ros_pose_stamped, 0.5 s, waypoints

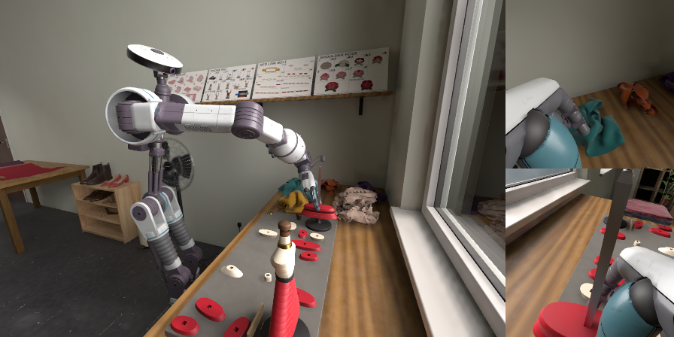R 788 -56 928, 37 -11 -92, -28 -96 1, 29, tips 22 24 153, 22 90 155, 9 56 79. L 573 244 1123, 38 -9 -92, -24 -97 0, 43, tips 22 -14 153, 22 -101 155, 9 -54 93. Base. Camera 639 -1113 1378, -14 96 -25, 99 14 -4
right_pose: {position: {x: 0.7881, y: -0.0559, z: 0.9282}, orientation: {x: 0.971, y: -0.136, z: 0.193, w: 0.031}}
right_gripper: {position: 0.0290}
right_thumb: {thumb_x: 0.0219, thumb_y: 0.0237, thumb_z: 0.1533}
right_index: {index_x: 0.0219, index_y: 0.0902, index_z: 0.1547}
right_middle: {middle_x: 0.0087, middle_y: 0.0559, middle_z: 0.0785}
left_pose: {position: {x: 0.5728, y: 0.2441, z: 1.1234}, orientation: {x: 0.973, y: -0.120, z: 0.196, w: 0.023}}
left_gripper: {position: 0.0432}
left_thumb: {thumb_x: 0.0217, thumb_y: -0.0142, thumb_z: 0.1532}
left_index: {index_x: 0.0216, index_y: -0.1014, index_z: 0.1546}
left_middle: {middle_x: 0.0085, middle_y: -0.0544, middle_z: 0.0927}
base: {forward: 0.0000, left: 0.0000, turn_left: 0.000}

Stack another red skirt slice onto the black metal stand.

right_pose: {position: {x: 0.7876, y: -0.0558, z: 0.9135}, orientation: {x: 0.971, y: -0.135, z: 0.195, w: 0.029}}
right_gripper: {position: 0.0141}
right_thumb: {thumb_x: 0.0226, thumb_y: 0.0425, thumb_z: 0.1501}
right_index: {index_x: 0.0241, index_y: 0.0732, index_z: 0.1514}
right_middle: {middle_x: 0.0087, middle_y: 0.0560, middle_z: 0.0784}
left_pose: {position: {x: 0.5724, y: 0.2439, z: 1.1228}, orientation: {x: 0.973, y: -0.120, z: 0.196, w: 0.023}}
left_gripper: {position: 0.0428}
left_thumb: {thumb_x: 0.0216, thumb_y: -0.0143, thumb_z: 0.1532}
left_index: {index_x: 0.0215, index_y: -0.1011, index_z: 0.1546}
left_middle: {middle_x: 0.0085, middle_y: -0.0546, middle_z: 0.0923}
base: {forward: -0.0001, left: -0.0001, turn_left: 0.000}
